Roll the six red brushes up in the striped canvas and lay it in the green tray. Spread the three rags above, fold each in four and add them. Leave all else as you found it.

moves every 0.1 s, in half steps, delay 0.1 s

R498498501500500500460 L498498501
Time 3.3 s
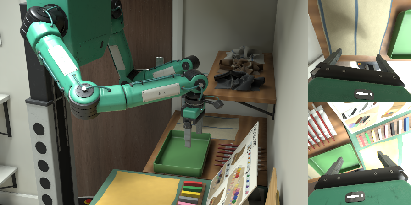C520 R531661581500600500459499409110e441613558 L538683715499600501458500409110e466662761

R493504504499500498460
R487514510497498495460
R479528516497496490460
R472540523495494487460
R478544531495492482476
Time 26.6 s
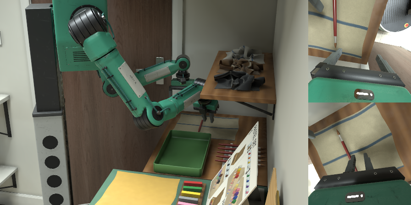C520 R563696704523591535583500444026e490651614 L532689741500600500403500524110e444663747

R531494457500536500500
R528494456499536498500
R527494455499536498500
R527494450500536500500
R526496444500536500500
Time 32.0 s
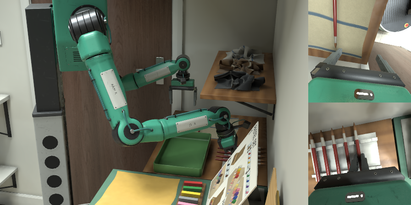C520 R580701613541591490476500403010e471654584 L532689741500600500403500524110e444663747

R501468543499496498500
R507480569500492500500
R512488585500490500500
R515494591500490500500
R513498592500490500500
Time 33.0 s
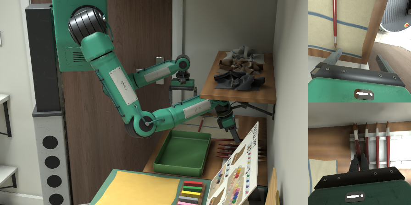C520 R586696652542591496491500400010e485653607 L532689741500600500403500524110e444663747

R502496584500484500500
R495496576502480499500
R488496567502472499500
R480498558500466500500
R475498553500464500500
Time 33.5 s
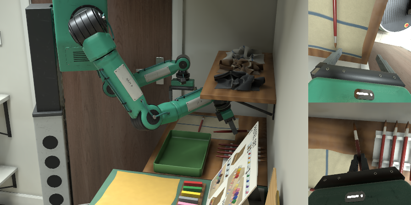C520 R585695673542591504510500400010e488652615 L532689741500600500403500524110e444663747

R475498553502466499500
R475498553502466499500
R474498552500464500500
R472496553500464500500
R472496553500464500500
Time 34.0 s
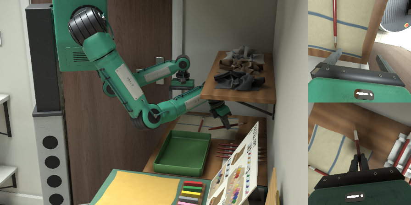C520 R579695687539591517541500409010e488652616 L532689741500600500403500524110e444663747

R471498551500466500500
R469500547500466500500
R466502545500464500500
R464502541500464500500
R460502539500466500500
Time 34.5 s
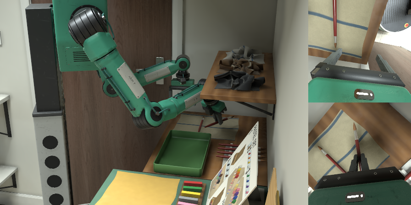C520 R571696700531591528568499427010e490651617 L532689741500600500403500524110e444663747

R459502537500466500500
R455504535501464502500
R454504533501464502500
R456504532502466499500
R456504532502466499500
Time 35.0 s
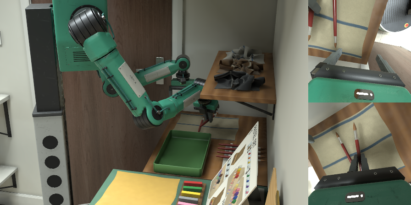C520 R560697709520591537588500452010e490651617 L532689741500600500403500524110e444663747

R459504528500464500500
R466506524500466500500
R473510518500480500500
R477516513500492500500
R483516507
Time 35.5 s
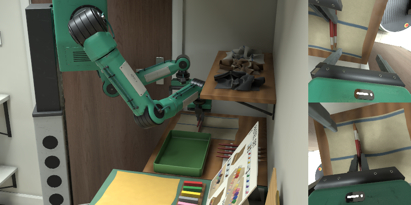C520 R551700716511591541597500476010e490651618 L532689741500600500403500524110e444663747

R490512503
R496506500
hold
hold
hold
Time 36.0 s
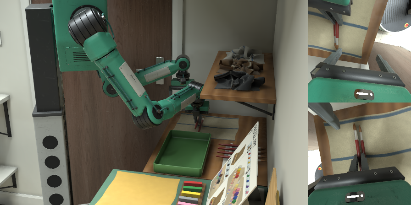C520 R550702716510591541597500476010e489651618 L532689741500600500403500524110e444663747

hold
hold
R499498498
hold
hold
R499498498
hold
R499498498500500500516
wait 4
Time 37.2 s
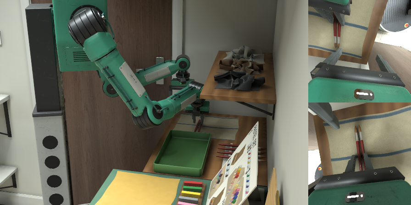C520 R550702716510591541597500476026e489651618 L532689741500600500403500524110e444663747

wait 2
R499490498
R501480497
R506470490500506500500
R514470480500512500500
R524478470500522500500e507496484
R534488462500530500500
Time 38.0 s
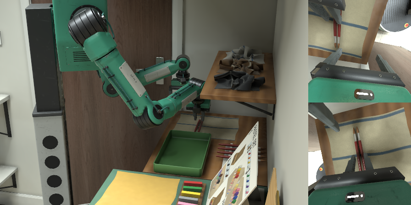C520 R552697714513591540595500470026e490650616 L532689741500600500403500524110e444663747

R538494458500536500500
R537496456500536500500
R537494456500536500500
R537494456500536500500
R535494457500536500500
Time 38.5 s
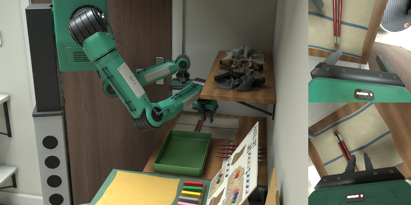C520 R563695703525591534581500441026e489651613 L532689741500600500403500524110e444663747

R537496456500536500500
R533496453499536498500
R531496450499536498500
R527496446500536500500
R522496441500536500500
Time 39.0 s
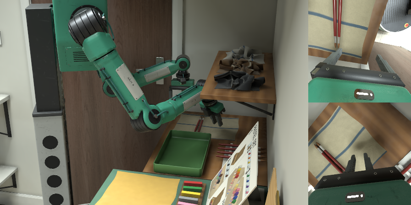C520 R572695690535591524557500418026e487652611 L532689741500600500403500524110e444663747

R518498439500536500500
R518498439499536498500
R520498438499536498500
R518498439500536500500
R518500439500536500500
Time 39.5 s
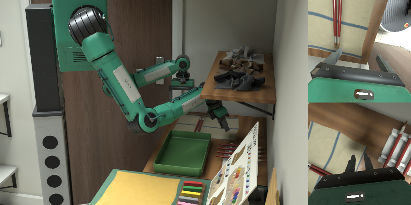C520 R578695674541591512528500404026e484654608 L532689741500600500403500524110e444663747

R518498439500536500500
R518498439500536500500
R517498437499536498500
R514498436499534498500
R511498434500530500500
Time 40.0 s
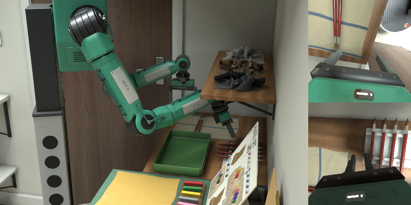C520 R583695658542590498495500400026e483654607 L532689741500600500403500524110e444663747

R503500429500520500500
R495502422498512501500
R490502418498508501500e485498449
R490502418500506500500
R490504418500506500500
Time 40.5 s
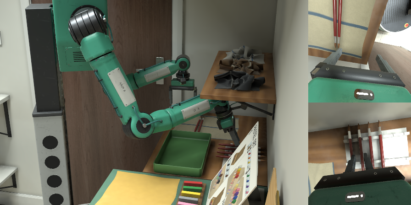C520 R583695638541591491480500402026e479654597 L532689741500600500403500524110e444663747

R491504424499506498500
R493512439499506498500
R495522459
R500526479
R500528493
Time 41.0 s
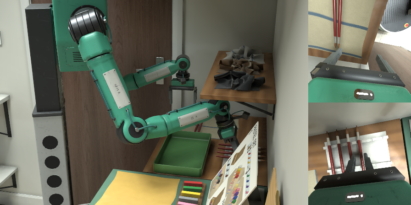C520 R582699622541590490476500403026e475654590 L532689741500600500403500524110e444663747

R500522500
R501516502
hold
R498500501
hold
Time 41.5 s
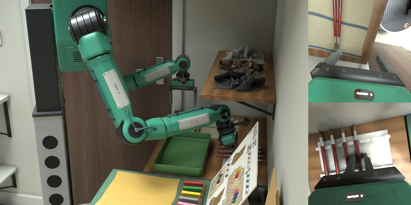C520 R583704622541591489476500403026e475655591 L532689741500600500403500524110e444663747

hold
R498498501500500500474
hold
hold
hold
hold
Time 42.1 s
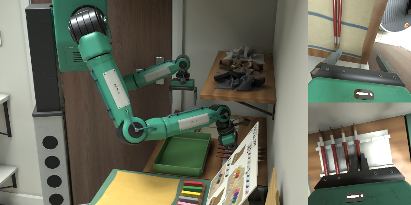C520 R583704622541591490476500403010e475655591 L532689741500600500403500524110e444663747

hold
R498488501
R497478502
R494466506
R495462515
R501468541500496500500
R507480569500490500500
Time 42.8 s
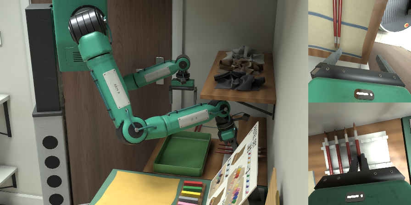C520 R582698624541591490476500403010e476655592 L532689741500600500403500524110e444663747

R510488586500488500500
R511494593500488500500
R511496593500486500500
R512496590500486500500e534490547
R510496591500488500500
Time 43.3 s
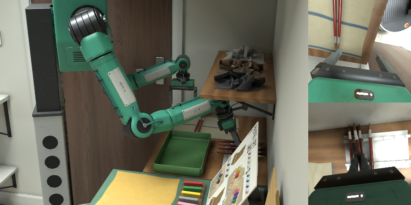C520 R585696647542591494488499401010e483654604 L532689741500600500403500524110e444663747

R509496589502488499500
R503496586502484499500
R495496576500478500500
R486496568500472500500
R480498558500466500500
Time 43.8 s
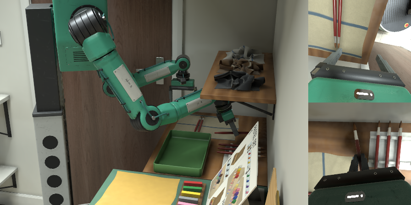C520 R586695669542591501503499400010e488652615 L532689741500600500403500524110e444663747

R475498553500464500500
R475498553502464499500
R473498554502464499500
R474498552500464500500
R473498554500464500500
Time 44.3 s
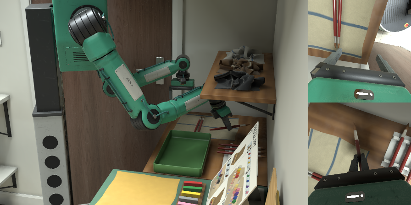C520 R580696684540591514535499406010e488652615 L532689741500600500403500524110e444663747

R474498552501466502500
R471498551501466502500
R470498549500466500500
R464500546500464500500
R459500544500464500500e508494498
